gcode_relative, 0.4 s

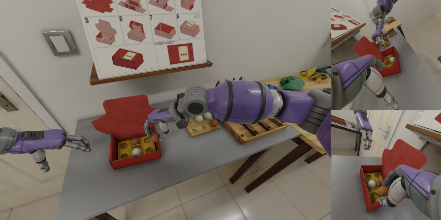R 464 -61 129, -9 17 -98, 69 72 7, 31, tips 15 22 124, 23 68 125, 6 68 126, -10 43 56. L 438 229 145, 2 -7 -100, -34 94 -8, 96, tips 15 12 123, 24 -106 124, 6 -106 125, -10 -40 67. Base. Head -15 42. Camera 164 -22 530, 72 -19 -67, -26 -97 0

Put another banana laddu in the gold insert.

T1 G91 G1 X4.2 Y89.7 Z-8.5 A0.9 B3.6 C-0.6 S16.8
